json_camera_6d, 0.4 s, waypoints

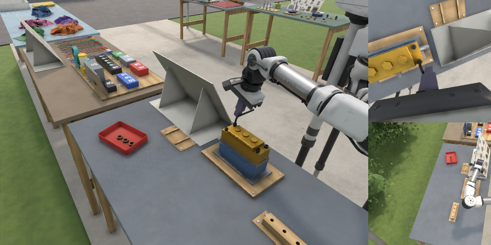R 192 -34 868, -14 68 72, -49 -68 54, 0. Base. Camera 639, 0 -82 -58
{"arm": {"position": [0.192, -0.034, 0.868], "rotation": [-0.860, 0.276, -0.429, -0.490, -0.681, 0.544], "gripper": 0.000}, "base": [0.000, 0.000, 0.000]}

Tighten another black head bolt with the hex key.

{"arm": {"position": [0.192, 0.001, 0.819], "rotation": [-0.863, 0.285, -0.416, -0.501, -0.582, 0.641], "gripper": 0.000}, "base": [0.000, 0.000, 0.000]}
